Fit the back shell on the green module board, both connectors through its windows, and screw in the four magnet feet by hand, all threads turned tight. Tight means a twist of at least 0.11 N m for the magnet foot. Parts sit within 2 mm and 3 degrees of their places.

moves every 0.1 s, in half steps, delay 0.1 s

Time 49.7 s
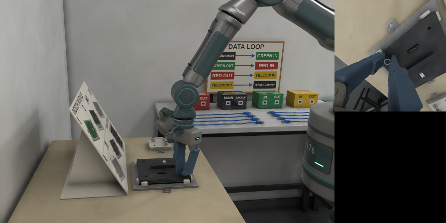C516 R512620494499600500441499581015e569477501

R504496501500526497500
R503496500
R501496499500492500500
R499496499500452500500
R493498499500408500500
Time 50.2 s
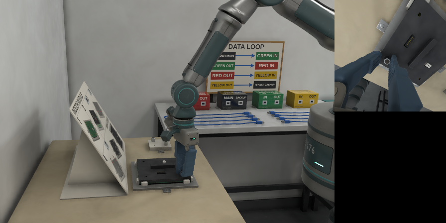C516 R513620494500600500454500589024e569477501

R493498496500386500500
R494498492500384500500
R498496490499384501500
R501498490499382501500
R504498490501382501500
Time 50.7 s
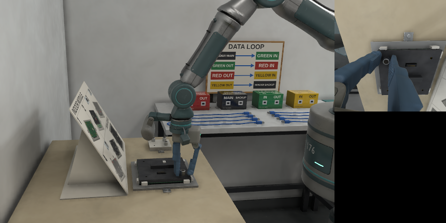C516 R511620492500600500400500507024e569478500

R504498490501384501500
R507496490500384500500
R510496493499384499500
R511498494500384500500
R511498497500384500500
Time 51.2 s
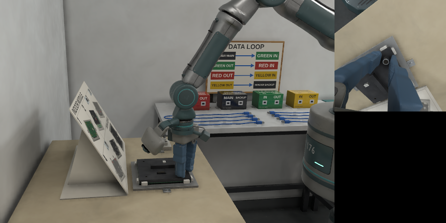C516 R512620490500600500446500416024e569478499

R511496500500382500500
R513496501500382500500
R511498502500384500500
R510498504500384500500
R510498507500384500500
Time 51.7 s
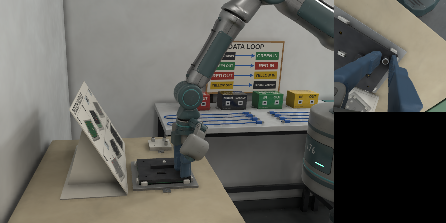C516 R515620490499600500548501412024e570476498

R510498510501384499500
R507498510501384499500
R505498510501382499500
R503498511500382500500
R500496511500384500500
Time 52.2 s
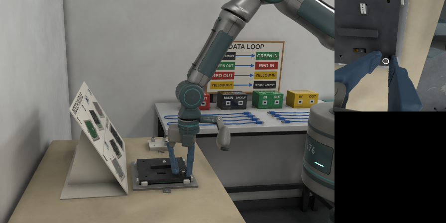C516 R516620492500600500600500501024e571476500

R496496510500384500500
R492498506501392501488
R496500502501430501500
R500498500
hold
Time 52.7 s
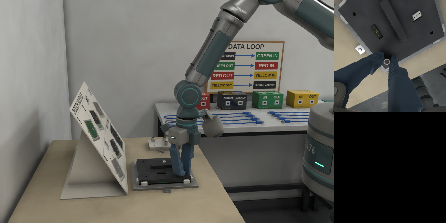C516 R515620494499600500566501575015e570476501

hold
R504496501500500500500
R504496501500500500496
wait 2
R504496498500548500500
R505496494500596500500
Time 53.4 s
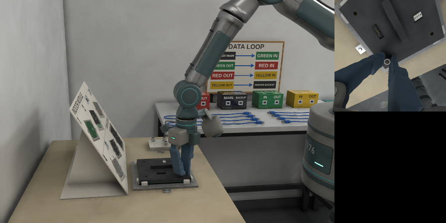C516 R515620494500600500566500575015e570476501

R505496494499616501500
R504496493497616500500
R504496493497616500500
R501496493499616501500
R500496494499616501500
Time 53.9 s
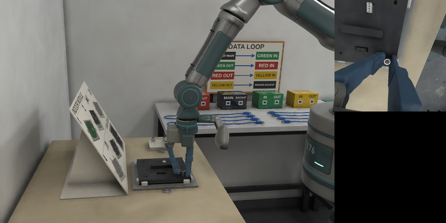C516 R515620492500600501599500488015e570476500

R500496494499618501500
R498496496499618501500
R497496497499616501500
R496496499499616501500
R496496499499616501500
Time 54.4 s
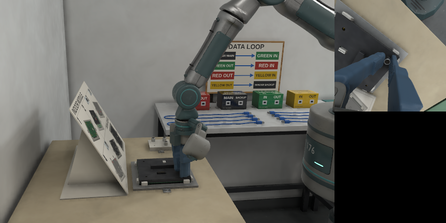C516 R514620490500600500537500407015e570477499

R496496502500618500500
R497496503500618500500
R497496503501616501500
R499496504501616501500
R500496506500616500500
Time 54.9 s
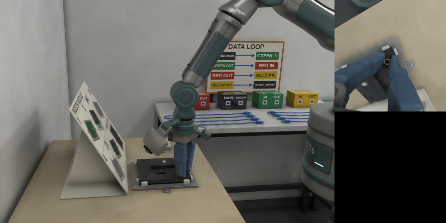C516 R512620491500600500436500423015e569478499

R500496506500610500500
R502498504500570500500
R503500506501526499490
R503502503501504499500
hold
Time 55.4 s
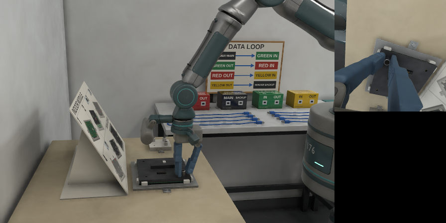C516 R512620492499600500401499485015e569478500

R503502503500500500500
R503502503500502500500
R503502503501514499500
R504500504500528497500
R503500506500536497500
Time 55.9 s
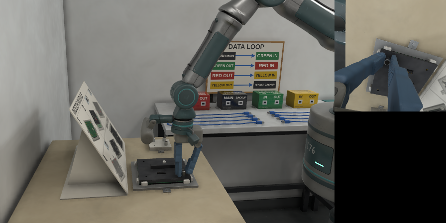C516 R512620492499600500401499490014e569478500

R503500506501538499500
R504500504501536499500
R504500504500536500500
R504500504499538499500
R504500504500538497500
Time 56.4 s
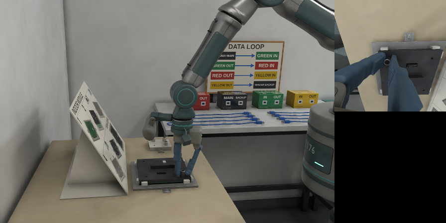C516 R512620492499600500402499521014e569478500

R504500504501532499500
R506502503501524499500
R504502501500518500500
R504502501499514499500
R504502501500510497500
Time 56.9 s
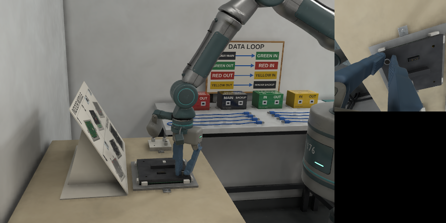C516 R512620493499600500411499545014e569478500

R504502501500508497500
hold
hold
R504500501500500500510
R504496501
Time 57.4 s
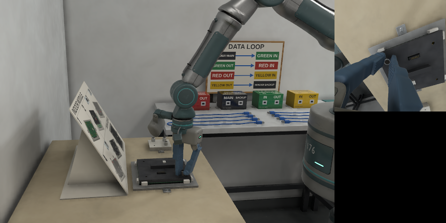C516 R512620493499600500413499550014e569478501

hold
hold
hold
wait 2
R503490500
R501482501
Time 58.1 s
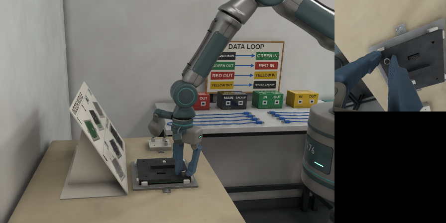C516 R512620493499600500414499550024e569477501

R500460500
R500444506500496500500
R497446527500478500500
R492462553501456499500
R484482578501436499500
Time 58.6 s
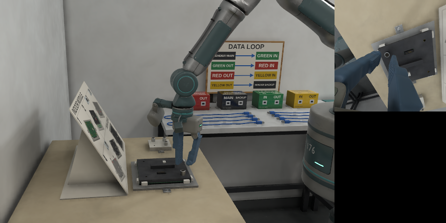C516 R512610496499600500411499545024e573471503

R483498594500422500500
R484506602500416500500
R484506602500414500500
R482506601500414500500
R482508601501416501500
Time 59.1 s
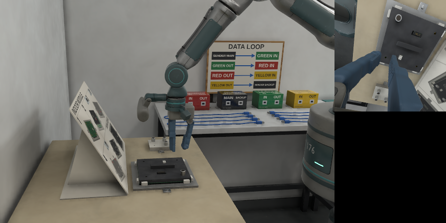C516 R507609517500600500401500485024e571473516

R484506597501418501500
R485504593501422501500
R487504584501428501500
R488504574501436501500
R491504563501446501500
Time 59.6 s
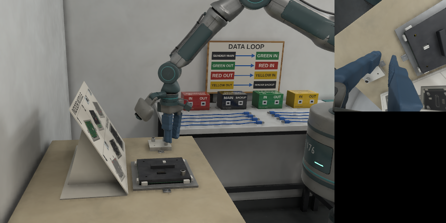C516 R502612545500600500442500418024e569479531

R492502553501454501500
R494500541500464500500
R495500531500472500500
R496498521501482501500
R500498511503490500500
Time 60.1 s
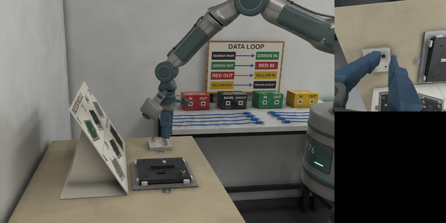C516 R500613558500600499478499402024e569484538

R500498506
R501498501500498500500
hold
hold
hold
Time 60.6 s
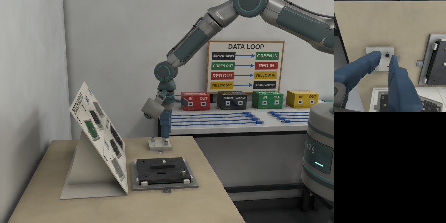C516 R499613560500600500484500401024e569485539

hold
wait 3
R503514497
R503530497
R503536497
R501528499
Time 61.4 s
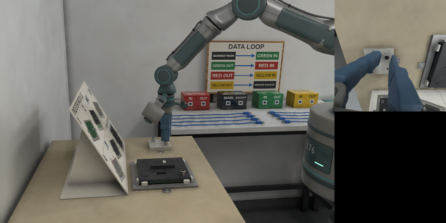C516 R499618560500600500483500401024e568487539

R503518503
R503510506
R503506503
hold
R501500499
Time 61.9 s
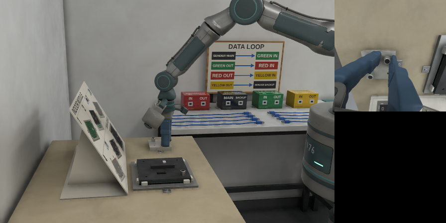C516 R500622560500600500483500401024e566491540

R503498500500500500487
hold
hold
hold
hold
hold
